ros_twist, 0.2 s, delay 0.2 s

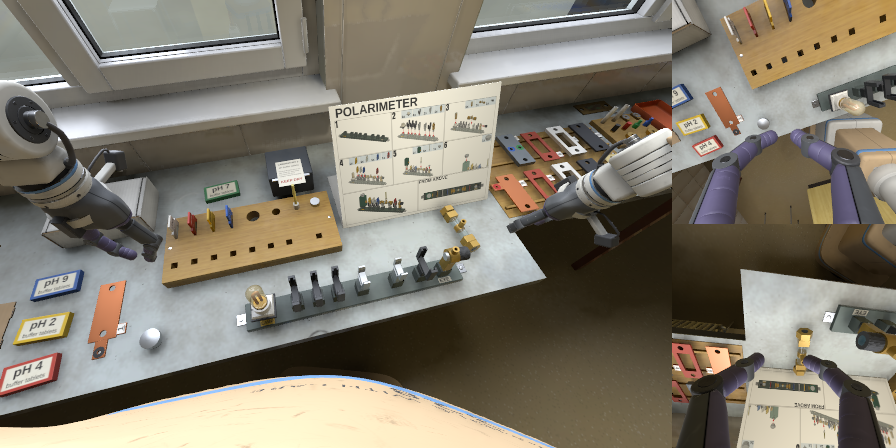R 456 -359 148, 24 10 -97, -39 92 0, 44, tips 0 -31 146, 0 30 146. L 274 329 248, -2 0 -100, 0 -100 0, 14, tips 0 16 146, 0 -15 147. Base. Head 5 56. Camera 88 6 645, 56 5 -83, 9 -100 0

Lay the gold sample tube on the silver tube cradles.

right_twist: {linear: {x: 0.093, y: 0.116, z: -0.075}, angular: {x: 0.00, y: 0.00, z: 0.02}}
right_gripper: {position: 0.045}
right_thumb: {thumb_x: 0.000, thumb_y: 0.000, thumb_z: 0.000}
right_index: {index_x: 0.000, index_y: 0.000, index_z: 0.000}
left_twist: {linear: {x: -0.001, y: -0.002, z: 0.001}, angular: {x: 0.00, y: 0.00, z: 0.00}}
left_gripper: {position: 0.015}
left_thumb: {thumb_x: 0.000, thumb_y: 0.000, thumb_z: 0.000}
left_index: {index_x: 0.000, index_y: 0.000, index_z: 0.000}
cmd_vel: {linear: {x: 0.000, y: 0.000}, angular: {z: 0.00}}
head: {pan: 0.00, tilt: 0.00}
